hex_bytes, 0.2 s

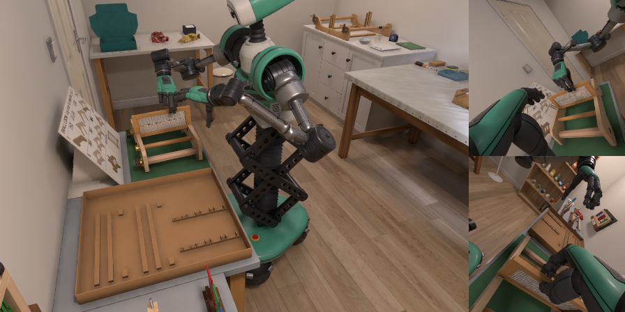R -258 568 1235, -5 100 -7, 37 -5 -93, 6, tips 13 34 124, 22 54 126, 6 55 125, -10 43 56, -22 42 51. L -133 476 1018, -35 88 31, 66 47 -59, 96, tips 15 19 119, 21 -112 120, 4 -113 121, -12 -114 118, -28 -111 97. Base. Camera 750, 0 54 84, 100 0 0

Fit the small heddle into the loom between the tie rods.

8087FE83F800800800FFF800800800800800800800800800800800800800800800800800800800800800000800800800800800800800800800800800800800800800800800800
